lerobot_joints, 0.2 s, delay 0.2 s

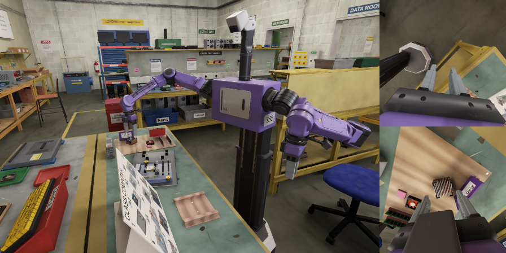R joints 137 64 6 73 -36 -72 -14, 463 -605 85, 0 0 -100, 32 -95 0, 66. L joints 144 114 48 132 -44 -142 -2, 329 419 176, 0 0 -100, 99 17 0, 33. Torso joints 807. Base. Camera 1037 675 599, -62 -71 -34, -75 66 -2
{"right_j1.pos": 137.4, "right_j2.pos": 64.3, "right_j3.pos": 5.9, "right_j4.pos": 73.0, "right_j5.pos": -36.4, "right_j6.pos": -71.7, "right_j7.pos": -13.8, "right_grip.pos": 71, "left_j1.pos": 143.8, "left_j2.pos": 114.4, "left_j3.pos": 48.4, "left_j4.pos": 131.6, "left_j5.pos": -43.5, "left_j6.pos": -141.6, "left_j7.pos": -1.6, "left_grip.pos": 35, "t1.pos": 807.3, "forward.pos": 0.0, "left.pos": 0.0, "turn_left.pos": 0.0}

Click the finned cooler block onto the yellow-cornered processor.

{"right_j1.pos": 130.9, "right_j2.pos": 64.0, "right_j3.pos": 8.3, "right_j4.pos": 70.9, "right_j5.pos": -36.1, "right_j6.pos": -67.8, "right_j7.pos": -16.8, "right_grip.pos": 71, "left_j1.pos": 143.8, "left_j2.pos": 114.5, "left_j3.pos": 48.5, "left_j4.pos": 131.7, "left_j5.pos": -43.5, "left_j6.pos": -141.7, "left_j7.pos": -1.6, "left_grip.pos": 35, "t1.pos": 807.3, "forward.pos": 0.0, "left.pos": 0.0, "turn_left.pos": 0.0}
